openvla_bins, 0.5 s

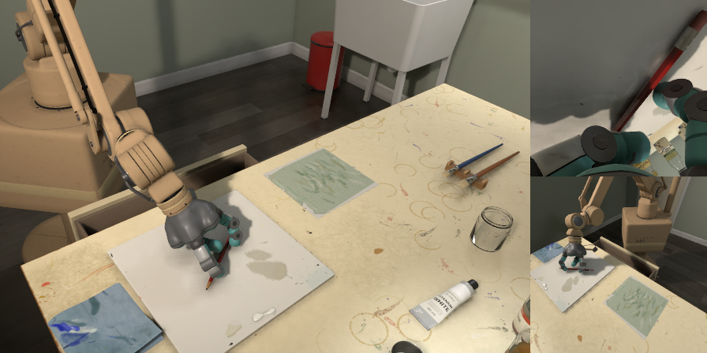R -93 146 820, 49 78 39, 81 -24 -53, 51, tips 0 17 93, 39 22 120, -40 23 120. Camera 638, 4 -79 -61

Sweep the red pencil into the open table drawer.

107 117 140 127 183 174 98 128 128 128 131 129 128 129 127 127
